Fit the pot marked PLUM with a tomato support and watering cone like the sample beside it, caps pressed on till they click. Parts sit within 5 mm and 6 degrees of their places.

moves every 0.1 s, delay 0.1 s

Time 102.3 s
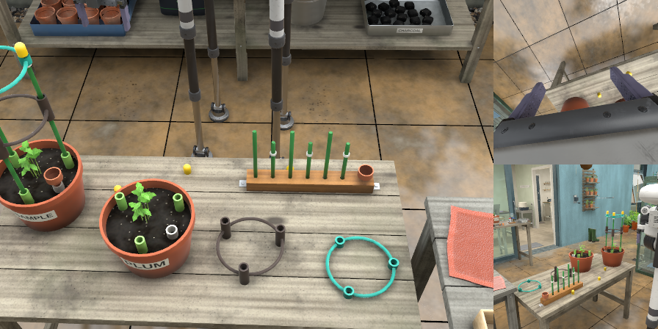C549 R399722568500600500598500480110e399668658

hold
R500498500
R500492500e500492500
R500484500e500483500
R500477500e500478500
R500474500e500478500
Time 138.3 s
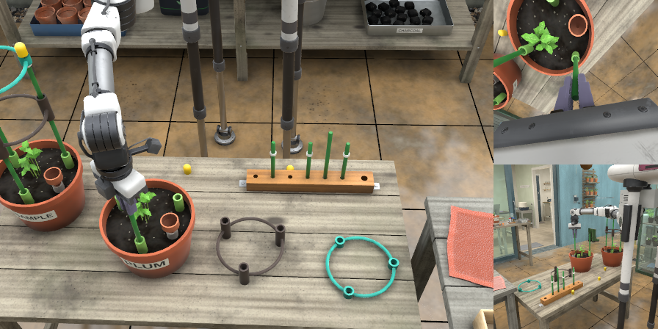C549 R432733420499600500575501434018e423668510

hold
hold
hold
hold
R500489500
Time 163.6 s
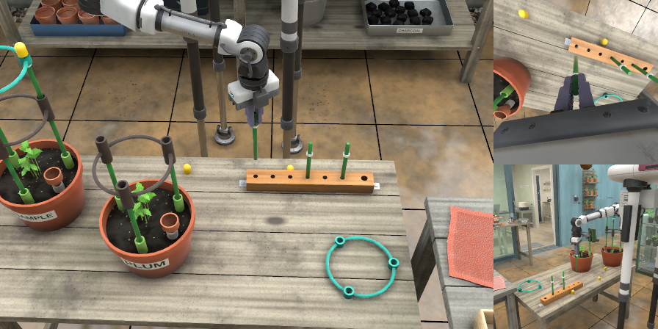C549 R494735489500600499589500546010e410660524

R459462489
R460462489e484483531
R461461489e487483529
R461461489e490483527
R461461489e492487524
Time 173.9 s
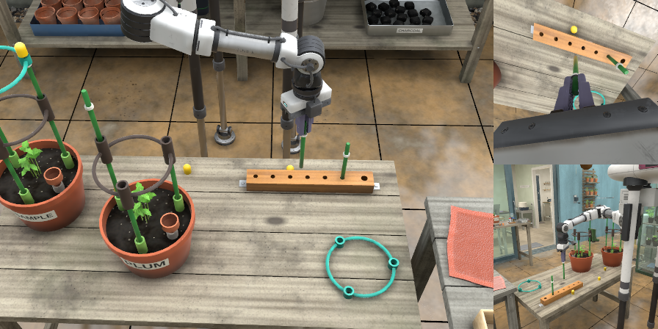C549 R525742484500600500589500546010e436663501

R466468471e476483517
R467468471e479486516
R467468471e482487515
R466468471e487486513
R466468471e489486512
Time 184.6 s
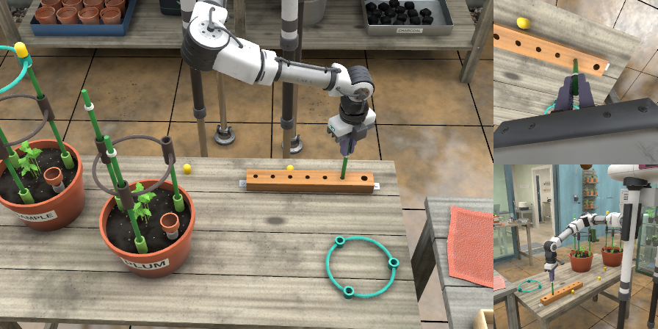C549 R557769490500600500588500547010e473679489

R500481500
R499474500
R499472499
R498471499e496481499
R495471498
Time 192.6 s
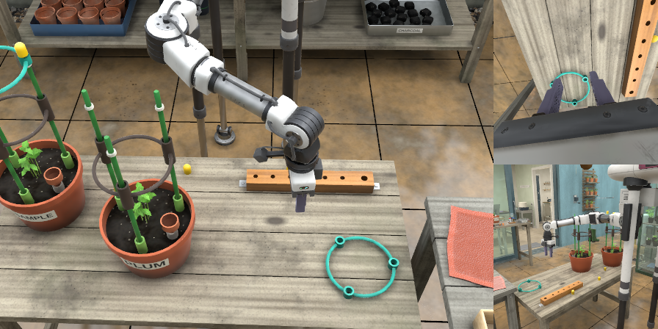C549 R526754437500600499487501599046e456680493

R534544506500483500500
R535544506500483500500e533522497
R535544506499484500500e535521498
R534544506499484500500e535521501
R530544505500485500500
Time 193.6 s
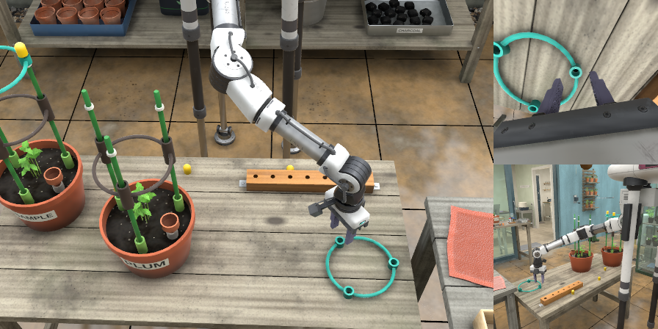C549 R551793442500600499446500584046e485701494

hold
R500506499
R500513499
R500518500
R500520500e509508504
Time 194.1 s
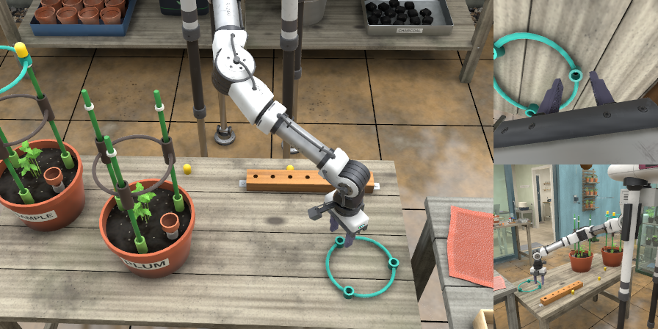C549 R551798442500600499446501584046e487704495

R500518500e509507504
R500513500e507505503
hold
R500502500
hold
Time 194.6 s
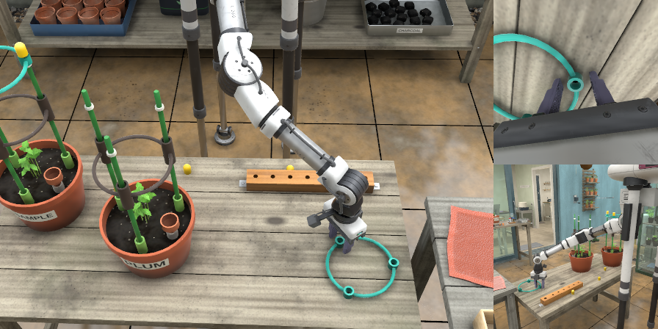C549 R551804442500600499446501584046e490706496

R500500500500500500468
hold
hold
hold
hold
hold
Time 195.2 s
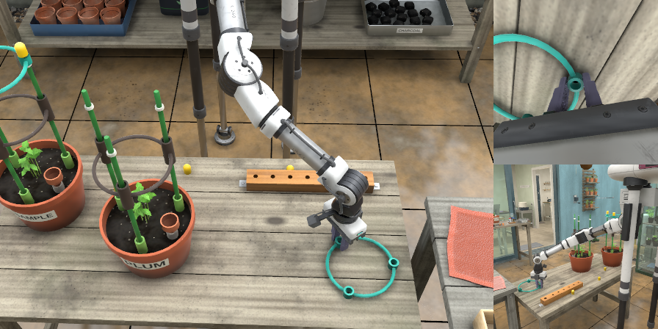C549 R551804442500600499446501584024e490706496

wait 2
R500490500
R500479500
R497470499500501500500
R494465498500503499500
R487459495501508500500e476477492
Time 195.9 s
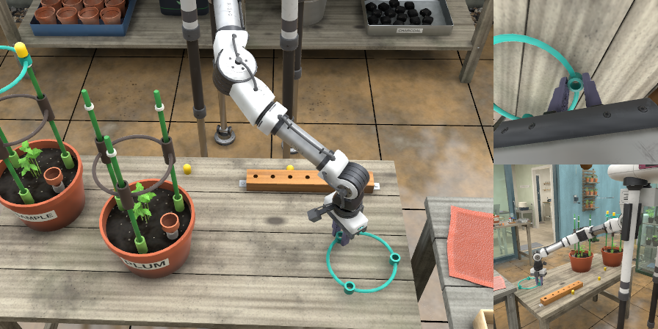C549 R551794442500600499447501585024e483701493

R481454493501512500500e473474492
R477452493500514500500e470474494
R476452492500515500500e471475497
R476452492501516500500e473475499
R476451492501515500500e476475499
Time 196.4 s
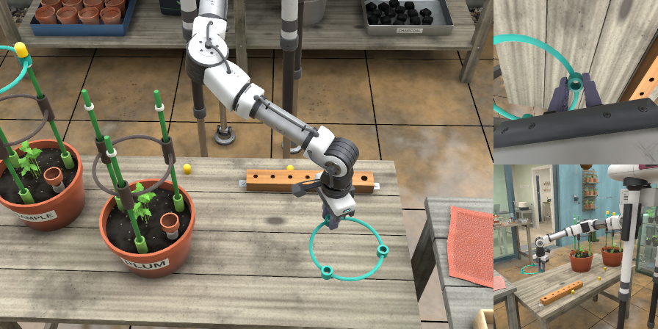C549 R540770438500600499469501595024e468687491

R475451492500515500500e477475500
R475451491500515500500e478475502
R475452492500515500500e481476502
R476452492500515500500e484475502
R476451492500515500500
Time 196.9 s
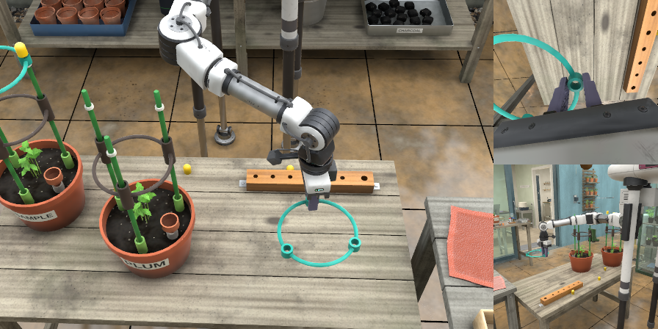C549 R526744434500600499497501600024e457673492

R476452492501515500500
R475452492501515500500e488474505
R475451491500515501500
R475451491500515501500
R476451492500515500500
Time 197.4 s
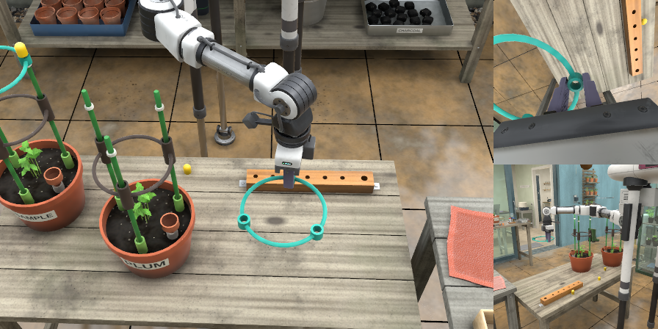C549 R513717429499600499525501597024e451660494

R475452492500515500500e495474506
R474453494500515500500
R471454499500514500500
R468457504500512500500
R464462511500508500500e478479516
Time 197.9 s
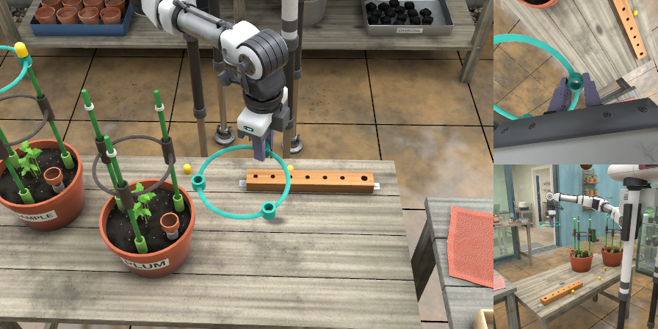C549 R498692426499600500550501587024e445648499

R461466517500506501500e473480520
R460472521500506501500e470485523
R460478522500508500500e469489524
R460483521501512500500e471490525
R460486521501517500500e473491525
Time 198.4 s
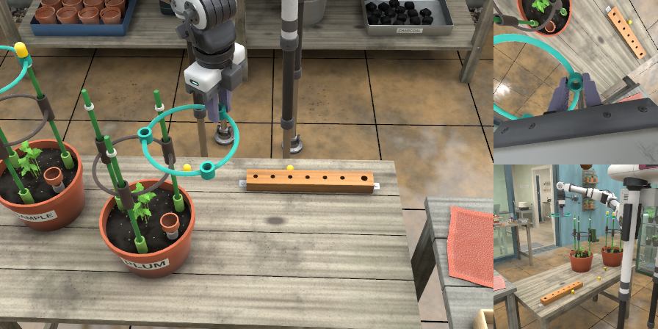C549 R478677436499600499562501578024e430640511

R460488521501519500500e474493526
R459489521500518500500e474494528
R460491521500518500500e476494528
R463494519500517500500e480495525
R475501513500512500500
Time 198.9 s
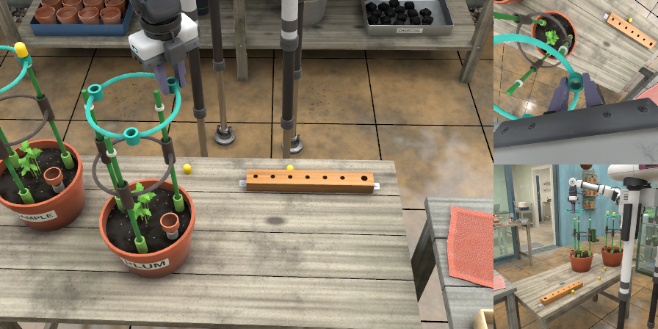C549 R456671447499600500585501553024e416637526

R487509507501506500500
R495508502
hold
R500500500
hold
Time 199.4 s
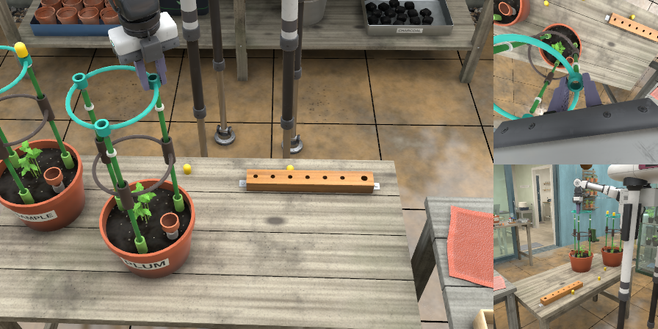C549 R451673450499600501589500546024e414638528

R500502500
R501507500499500501500
R501512500
R500516501
R499517500
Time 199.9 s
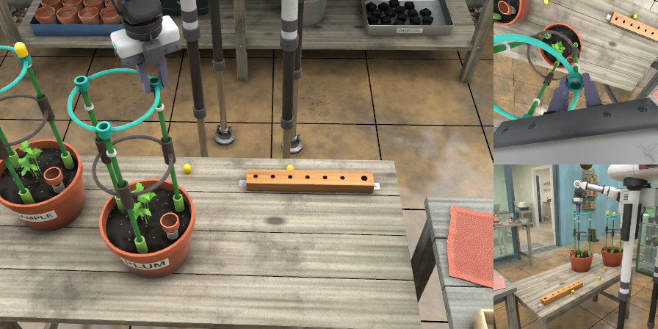C549 R451677450498600500589501546024e413641529

R500517500
R500517500e497505501
R500516500
R500513500
R500508500
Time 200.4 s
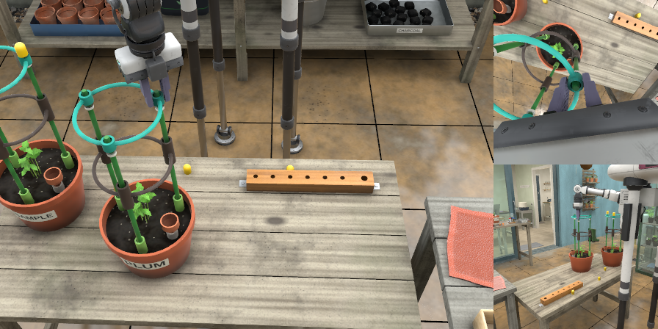C549 R451686450499600500589501546024e411644529

hold
hold
R500501500500500500522
hold
hold
hold
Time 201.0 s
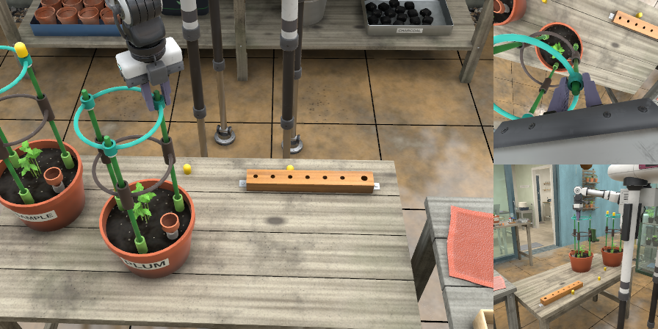C549 R451687450499600500589501546030e411645529

hold
hold
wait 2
R500490500
R499480502
R494475513500503500500
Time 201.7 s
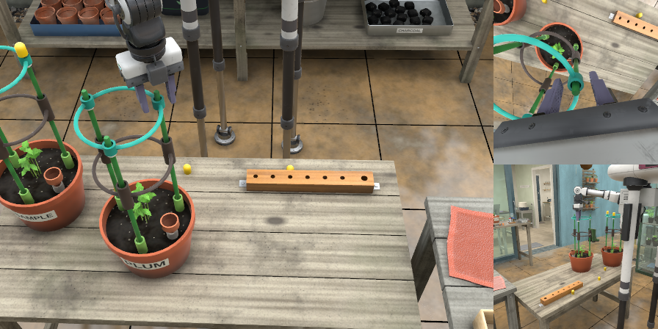C549 R451684450499600500589501546046e411643529

R488477526499507499500e488487527
R481486538498510499500e480491541
R478498544497512499500e476499549
R477510544497514499500e476506551
R477520540498515499500e478511551
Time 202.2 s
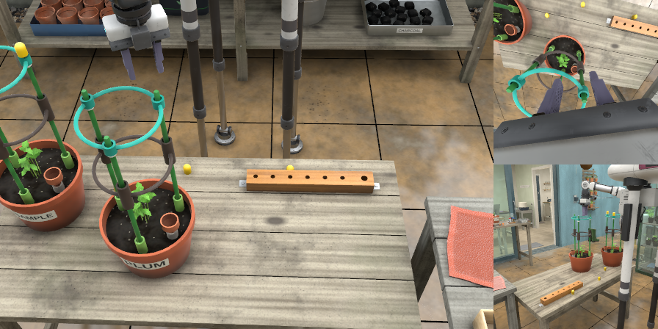C549 R443678468500600496595502531046e401641550

R478532532498514499500e482517543
R481542523498513499500e486520535
R484549515497513499500
R485551510497513500500
R486551508498512500500e493523518
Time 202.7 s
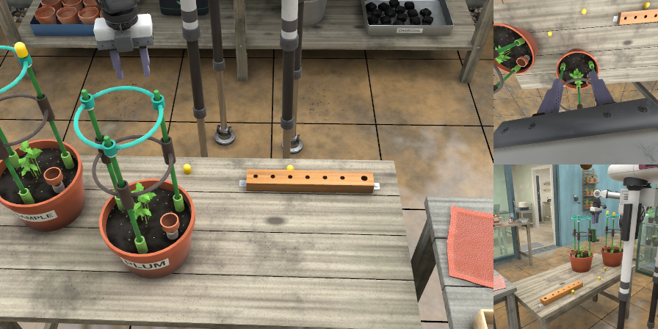C549 R433698481500600491600501506046e394652568

R486551507498512500500
R486551507497512500500
R486550507497512500500e496526516
R485550507497512500500e498524514
R484551506497512501500e499523512
